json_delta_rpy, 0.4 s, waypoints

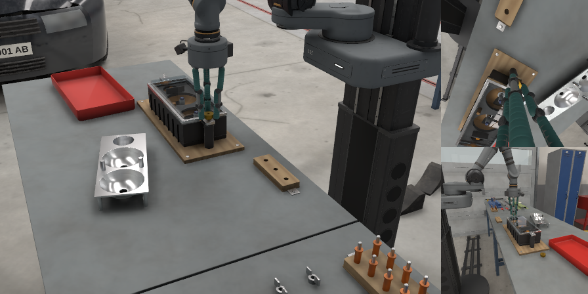R 470 -27 117, 0 0 -100, 30 95 0, 31. Base. Camera 945 1074 667, -37 -80 -48, -91 42 0

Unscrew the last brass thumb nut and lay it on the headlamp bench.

{"arm": {"position": {"x": 1.1, "y": 1.1, "z": 7.5}, "rotation": {"roll": 0.0, "pitch": 0.0, "yaw": -9.1}, "grip": 0.26}}
